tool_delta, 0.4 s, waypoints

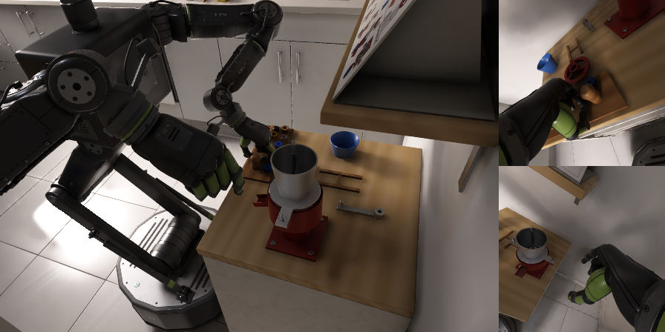R -94 363 362, 7 98 17, 93 0 -37, 46, tips 15 5 124, 15 89 126, 6 44 74, -10 40 66, -22 39 60. L -40 683 763, 1 100 0, -96 1 28, 6, tips 17 -31 107, 18 -61 108, 6 -44 70, -10 -40 62, -21 -40 56. Base. Camera 686, -7 68 73, 99 10 0

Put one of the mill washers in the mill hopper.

R500500500t500501500i500500500m500500500r500500499l500500500 L500501497500500500494t500496499i500505499m500500496r500500496l500500498 B500500500
